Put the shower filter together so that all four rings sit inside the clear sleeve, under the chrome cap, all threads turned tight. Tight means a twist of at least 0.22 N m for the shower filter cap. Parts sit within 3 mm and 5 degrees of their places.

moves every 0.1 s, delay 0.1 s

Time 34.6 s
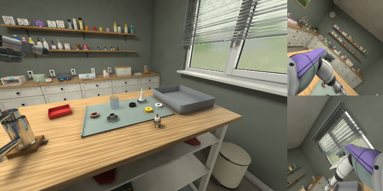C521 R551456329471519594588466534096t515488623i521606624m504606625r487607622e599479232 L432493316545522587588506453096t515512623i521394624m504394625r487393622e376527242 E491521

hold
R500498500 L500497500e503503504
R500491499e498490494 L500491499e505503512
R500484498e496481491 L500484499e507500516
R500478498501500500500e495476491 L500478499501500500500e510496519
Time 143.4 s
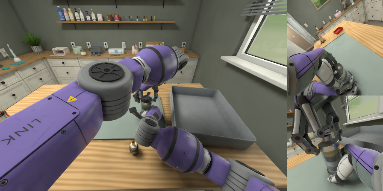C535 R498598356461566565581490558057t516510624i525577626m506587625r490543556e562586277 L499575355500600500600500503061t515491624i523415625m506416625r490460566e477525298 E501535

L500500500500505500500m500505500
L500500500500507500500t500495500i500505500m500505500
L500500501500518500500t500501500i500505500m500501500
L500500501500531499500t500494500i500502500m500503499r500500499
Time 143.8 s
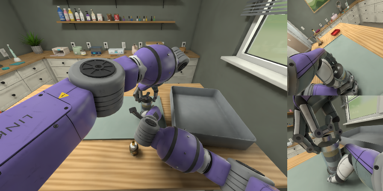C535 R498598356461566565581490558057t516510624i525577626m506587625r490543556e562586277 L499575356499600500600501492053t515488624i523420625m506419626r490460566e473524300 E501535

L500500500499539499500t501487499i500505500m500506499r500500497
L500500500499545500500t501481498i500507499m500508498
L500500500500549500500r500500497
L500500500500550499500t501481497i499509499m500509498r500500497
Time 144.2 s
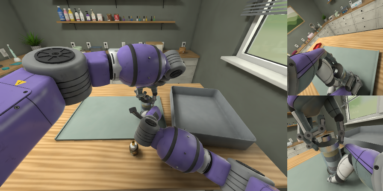C535 R498598356461566565580490558057t516510624i525577626m506587625r490543556e562586277 L499575356499600500576500435051t515487625i524421625m506420625r490460564e455520304 E501535

L500500500500550499500
L500500500500550500500r500500497
L499500501499550500500r500500497
L499500501499550499500e461504491
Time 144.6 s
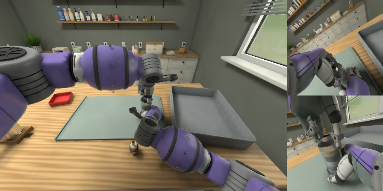C535 R498598356461566565581490558057t516510624i525577626m506587625r490543556e562586277 L499575355499600500509500400051t516486624i523420625m506420625r490460560e433519303 E501535

L500500501500550499500t499482497r500499497
L500500501500547499500
L499500501499544499500
L499499501499543499500r500499499
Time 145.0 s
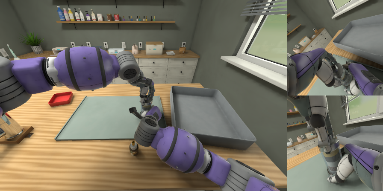C535 R498598356461566565581490558057t516510624i525577626m506587625r490543556e562586277 L499575355499600500440500420051t516486624i523420625m506420625r490459557e419522300 E501535

L500500501500543499500
L500500502500543499500
L500499502499544500500m500510498r500499499
L500499501499537500500
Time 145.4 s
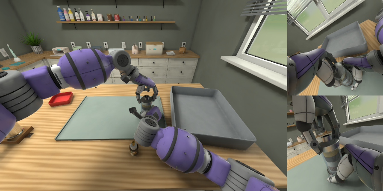C535 R498598356461566565581490558057t516510624i525577626m506587625r490543556e562586277 L499575356500600501403500474051t516486624i523420626m506420625r490458556e421530300 E501535

L501500500499520499500e518502505
hold
hold
hold
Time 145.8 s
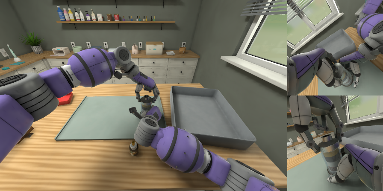C535 R498598356461566565581490558057t516510624i525577626m506587625r490543556e562586277 L499575355501600500400501500051t516486624i523420626m506420625r490457555e428533303 E501535

hold
L500499501
L500499502
hold
L500499501
hold
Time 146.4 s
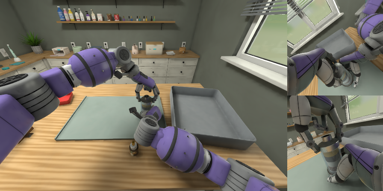C535 R498598356461566565581490558057t516510624i525577626m506587625r490543556e562586277 L499575356500600500400500500051t516486624i523420626m506421625r490457555e428533303 E501535

hold
L500499501500498500500t499490499i500505499m500505499
L500499501500496500500t500499500i500501500m500501500
L500499501500495500500t500501500i500499500m500499500
L500500501500492500500t500501500i499498500m500498500
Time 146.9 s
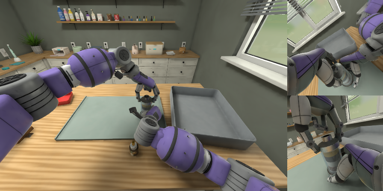C535 R498598356461566565580490558057t516510624i525577626m506587625r490543556e562586277 L499575356500600500400500496053t516488624i524420625m506420625r490457555e428532303 E501535

L499500500500478501500t500501500i499498500m500498500
L499500500500463501500t500502500i500497500m500497500e475485492
L500500499500457500500t501504500i500496500m500496500
L500500499500457499500t500503500m500497500
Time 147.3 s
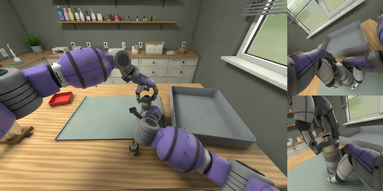C535 R498598356461566565580490558057t516510624i525577626m506587625r490543556e562586277 L499575356499600500410499457057t515490624i523417626m506417625r490457555e421529301 E501535

L501501500500457499500i500499500r500501504
L501500500500456500500t499500500r500501505
L501500500500455500500r500501506e516486504
L500500500500454500500r500501506
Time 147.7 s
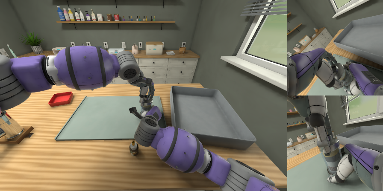C535 R498598356461566565581490558057t516510624i525577626m506587625r490543556e562586277 L499575356500600500454500411062t515492624i523415625m506415625r490458559e420521300 E501535

L500500500500453500500r500501505e532491508
L501500501500454500500r500501504
L501500501500453501500e543497507
L500501500499453501500
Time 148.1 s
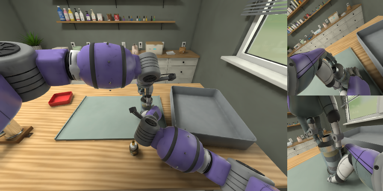C535 R498597356461566565581490558057t516510624i525577626m506587625r490543556e562586277 L499574356501600500523500403061t515492624i523415626m506415625r490459565e432517302 E501535

L500501499499467501500
L500501498499486501500
hold
hold
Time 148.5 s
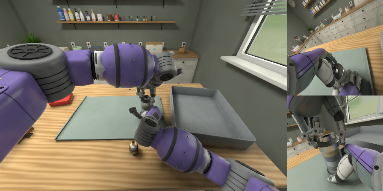C535 R498598356461566565581490558057t516510624i525577626m506587625r490543556e562586277 L499575356500600500558500419061t515492624i523415626m506415625r490460566e445518304 E501535

L501501500500500500500
hold
L500500500t500496500i500504500m500504500
L500500500500502500500t500495500i500505500m500505500
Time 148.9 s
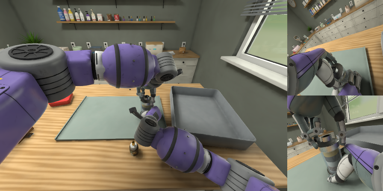C535 R498598356461566565581490558057t516510624i525577626m506587625r490543556e562586277 L499575356500600500558500419061t515492624i523415626m506415625r490460566e445518304 E501535

L500500500500504500500m500505500
L500500501500505500500t500501500i500505500m500505500
L500500501500505500500t500501500i500505500m500501500
L500501500500504500500i500505500
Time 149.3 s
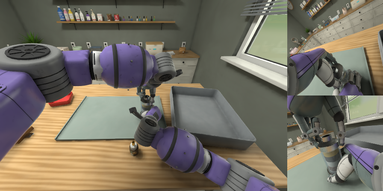C535 R498598356461566565581490558057t516510624i525577626m506587625r490543556e562586277 L499575356500600500553500415054t515490625i523421626m506420626r490460566e444518304 E501535

L500502500500507500500t500490499i500503499m500504499
L500503500500514500500t501477497i499509499m500510498r500500497
L500502499500519500500t502466493i499514498m500516496
Rt499527496i497487498m501485498 L500502500499521500500t502466493i499516498r500500497
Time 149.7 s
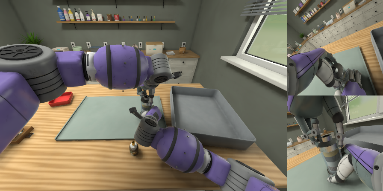C535 R498598356461566565581490558057t516510624i525577626m506587625r490543556e562586277 L499575356500600500539501408051t515488624i523422625m506422625r490459564e440519304 E501535

L500503500499522500500t502466492i499518497m500518495r500500497
L500503500500522499500
L500503500500522499500r500500497
Rt498528495 L500504500499522500500r500500497
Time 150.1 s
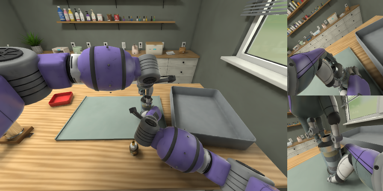C535 R498598356461566565581490558057t516510624i524577626m507587625r490543556e562586277 L499575356500600500507500400050t515487624i524422625m507422625r490459561e431519303 E501535

L500504500499522500500
L500503500500522500500r500499497
L499504500500522500500
L499504500499522500500
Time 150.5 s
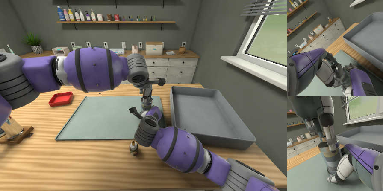C535 R498598356461566565581490558057t516510624i524577626m507587625r490543556e562586277 L499575356500600501473501404050t515487624i524422625m507422625r490459557e424521301 E501535

L499504500499521500500t504466491r500499499
L499504501499521500500
L499504500499521500500
L500505500500522500500
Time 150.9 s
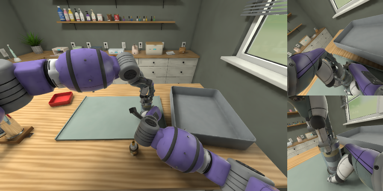C535 R498598356461566565581490558057t516511624i524577626m507587625r490543556e562586277 L499575356500600500444500417049t516487624i524422625m507422625r490458556e419524300 E501535

L500505500500522500500
L499505500499522500500
L499505500499521500500
L499505500499521501500
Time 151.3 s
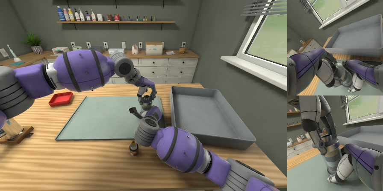C535 R498598356461566565581490558057t516511624i524577626m507587625r490543556e562586277 L499576356501600500420501440049t516487624i524422626m507422625r490458556e418527299 E501535

L499506500499522501500
L499506500499522500500
L499506500499522500500
L499506500500522501500t500466492i498519496r500499500
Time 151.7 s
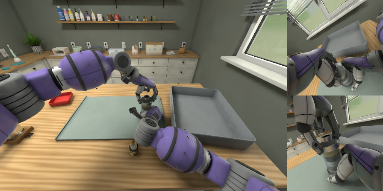C535 R498598356461566565581490558057t516511624i524577626m507587625r490543556e562586277 L499576356501600500405501469049t518486624i524422626m507422625r490458556e421532301 E501535

L499506500500522501500
L499506500499522501500
L499507500499523501500
L499507500499523501500
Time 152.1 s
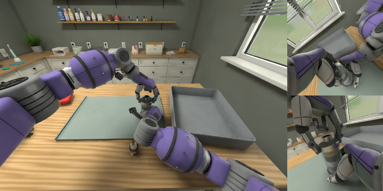C535 R498598356462566565581490558057t516510624i523577626m507587625r490543556e561586277 L499576356501600500400501502049t520487624i524422625m506423625r490457556e428534303 E501535

L498506500500521501500t495466492m500516496
L498507500500516501500
L498507500499511501500t492467492
L498506500499509501500
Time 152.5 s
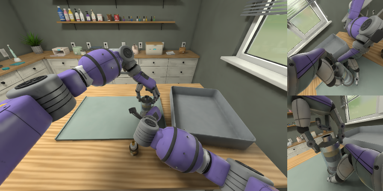C535 R498598356462565565581490558056t517510624i523577626m507586625r490543556e561586277 L499576356501600500404501527049t522486624i523421625m506423625r490457556e438534305 E501535

L498506500500508501500t490467492
R500500501500500500500 L500501501500498500500
Lt489467492m501515496
hold
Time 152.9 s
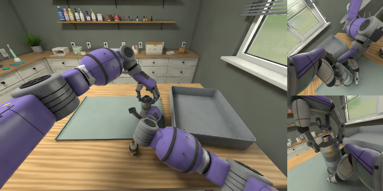C535 R498598356462565566581490557056t517510624i523576626m507586625r490543556e561586277 L499575356501600500404501528049t520487624i524421625m506423625r490457556e440534305 E501535

Rt496527495i500488498m499486498
Lt491466491i499518497
R500501500t497518498i500492499m500491499 Lt496478496i499512498m500510497
R501501499t499504500i500498500m501498500 L500501500t498495500i500503500m500502500
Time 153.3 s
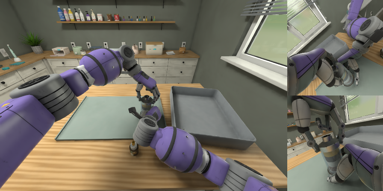C535 R498598356462565566581490557056t517511624i523576626m506586625r490543556e561586277 L499575356501600500404501528049t519487624i524422625m506423625r490457556e439534304 E501535

Rt500499500i499501500m501501500 L500500500t500501500i500499500m500499500
Rt500499500i499502500m500501500 L500499501t499501500i500499500m500499500
Rt500499500i499502500m500502500 L499498500t499501500i500498500m500498500
Rt499498500i500503500m500503500 L500498500t500502500i500498500m500498500
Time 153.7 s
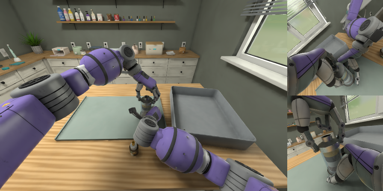C535 R498598356462565565581490558060t518508624i523578626m507588625r490543556e561586277 L499575356501600500404501529054t520489624i524419625m506421625r490457556e440534304 E501535

Rt499494500i500510500m500507500r500499502 L500498500t499506500i500494500m500493500r500501502
Rt498489500i500519499m500511500r500498506 L500498500t498510500i500488500m500487500r500502506
R500500499t498486500i500520499m499515500r500497507 L500495500t497513500i500485500m500484500r500503507
Rt499487499i500513500m499512500r500498506 L500487500t497510500i500490500r500502506
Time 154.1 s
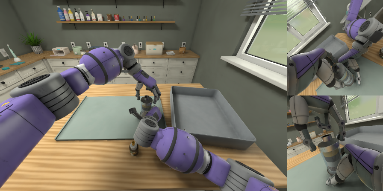C535 R498598356462565565581490558080t516500625i523592626m507597626r490541559e561586277 L499574356501600500404501529070t518496625i524410626m506412626r490458560e440534304 E501535

R502497497r500500505 L500478499t498505500r500501504
R507490490i501503500r500500503 L498470498r500500503
R511483483m500499500 L495468495t499500500
R515478479m500498500r500500501 L488473489
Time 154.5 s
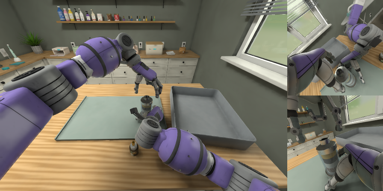C536 R500595352462565565581490558096t515490624i523603625m506606626r490540565e563586276 L499563355501600500404501529085t516504625i524403626m506403625r490460565e440529304 E501535

R517475479e518494498 L480479484e470492495
R519473481e518492500 L475486481e464495493
R520472484e517492500 L475491481
R521471486e517490500 L478494482
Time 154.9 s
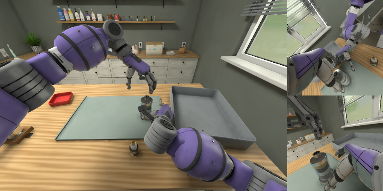C535 R508584343462565565581490558096t515490624i524604625m506605626r490540566e571584274 L490555348501600501404501529085t515504625i524403626m506403625r490460566e428525302 E501535

R521472487e516489501 L483495486
R518476489 L492498493
R514481492 L498500499
R508490496
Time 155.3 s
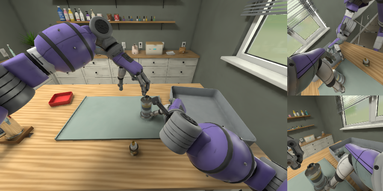C535 R517572338462565565581490558096t515490624i524604625m506605626r490540566e578580274 L484553344501600500404501529085t515504625i524403626m506403625r490460566e418526299 E501535

R502498499 L500500500
hold
hold
hold
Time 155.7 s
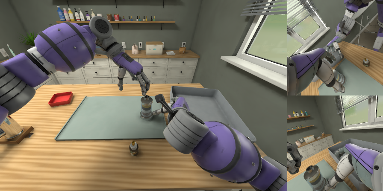C535 R518571337462565565581490558096t515490624i524604625m506605626r490540566e579579274 L484553344501600500404501529085t515504625i524403626m506403625r490460566e418526299 E501535

hold
hold
hold
hold
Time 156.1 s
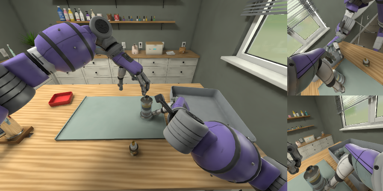C535 R518571337462565565581490558096t515490624i524604625m506605626r490540566e579579274 L484553344501600500404501529085t515504625i524403626m506403625r490460566e418526299 E501535

hold
hold
hold
hold
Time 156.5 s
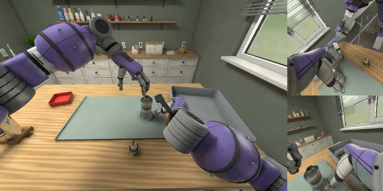C535 R518571337462565565581490558096t515490624i524604625m506605626r490540566e579579274 L484553344501600500404501529085t515504625i524403626m506403625r490460566e418526299 E501535

done
